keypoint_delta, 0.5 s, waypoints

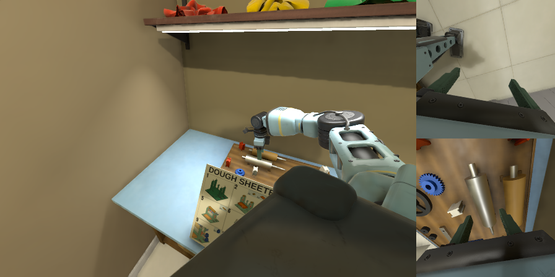R 294 530 577, 19 98 -10, 45 0 89, 60. L -254 1024 -288, 1 100 0, -83 0 -55, 110. Base. Camera 1441, 0 59 81, 100 0 0

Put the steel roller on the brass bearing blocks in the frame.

R499559497502500499500500500 B500500500
